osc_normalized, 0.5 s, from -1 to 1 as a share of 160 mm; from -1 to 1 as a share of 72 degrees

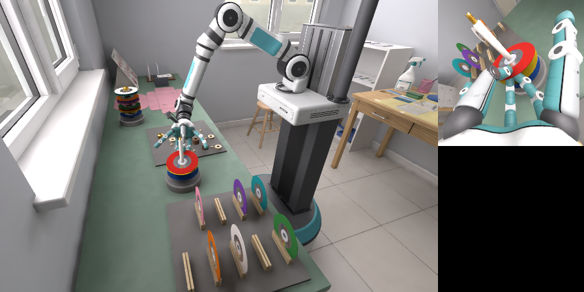R 604 131 113, 22 90 -37, -5 -36 -93, 4, tips 0 -9 147, 98 -32 141, 7 8 147, -7 7 148, -89 -29 145. Base. Camera 720 864 606, -29 -79 -54, -94 33 2

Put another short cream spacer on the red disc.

[-0.084, -0.375, 0.104, -0.114, -0.039, 0.010, 0.62, 0.000, -0.090, -0.002, 0.048, -0.019, -0.037, 0.048, 0.078, 0.002, -0.045, 0.082, -0.002, -0.116, -0.039, -0.072, 0.000, 0.000, 0.000]
